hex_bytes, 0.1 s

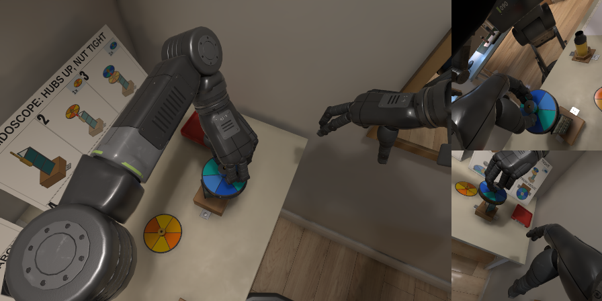R 234 446 264, 0 100 0, -83 0 56, 96, tips 15 -12 123, 23 106 124, 6 106 125, -10 41 66, -22 39 60. L -6 486 233, -1 100 0, -59 0 81, 26, tips 14 -26 124, 24 -68 126, 6 -67 125, -10 -41 66, -21 -39 59. Base. Camera 691, -1 87 49, 100 1 0

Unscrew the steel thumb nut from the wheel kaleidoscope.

8008008008008008000008008008008008008008008008008008008008008008007F980480E7F87E87E8CCF8007CD800800826800800833800800800800800800800800800800
